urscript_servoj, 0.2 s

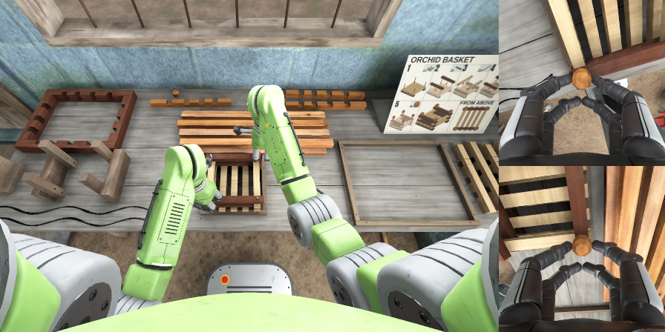R joints -20 8 32 70 125 142 149, 514 -42 911, 0 0 -100, 100 -8 0, 28, tips 18 -21 146, 18 22 147, -18 8 143, -18 -8 143. L joints -13 -56 78 81 133 129 -143, 338 139 911, 0 0 -100, -33 -95 0, 28, tips 19 21 146, 18 -22 146, -18 -8 142, -18 8 142. Torso joints 779. Base. Head 0 62. Camera 97 0 1606, 47 0 -88, 0 -100 0
servoj([-0.3432, 0.1468, 0.5565, 1.2155, 2.1733, 2.4791, 2.5939]) # right
rq_move(199) # right
set_thumb([0.018, -0.021, 0.146]) # right
set_index([0.018, 0.022, 0.147]) # right
set_middle([-0.018, 0.008, 0.143]) # right
set_ring([-0.018, -0.008, 0.143]) # right
servoj([-0.2268, -0.9779, 1.3666, 1.4108, 2.3283, 2.2570, -2.4894]) # left
rq_move(199) # left
set_thumb([0.019, 0.021, 0.146]) # left
set_index([0.018, -0.022, 0.146]) # left
set_middle([-0.018, -0.008, 0.142]) # left
set_ring([-0.018, 0.008, 0.142]) # left
set_torso([0.779])
set_base([0.000, 0.000, 0.0000])
set_head([-0.0015, 1.0813])

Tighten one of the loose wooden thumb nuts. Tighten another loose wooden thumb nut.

servoj([-0.3406, 0.1496, 0.5805, 1.1773, 2.1954, 2.4483, 2.3524]) # right
rq_move(192) # right
set_thumb([0.018, -0.023, 0.146]) # right
set_index([0.018, 0.024, 0.147]) # right
set_middle([-0.018, 0.011, 0.143]) # right
set_ring([-0.018, -0.010, 0.143]) # right
servoj([-0.2442, -0.9434, 1.3222, 1.4415, 2.3047, 2.2941, -2.2307]) # left
rq_move(194) # left
set_thumb([0.019, 0.023, 0.146]) # left
set_index([0.018, -0.024, 0.146]) # left
set_middle([-0.018, -0.011, 0.143]) # left
set_ring([-0.018, 0.011, 0.143]) # left
set_base([0.000, 0.000, 0.0001])
set_head([-0.0011, 1.0799])
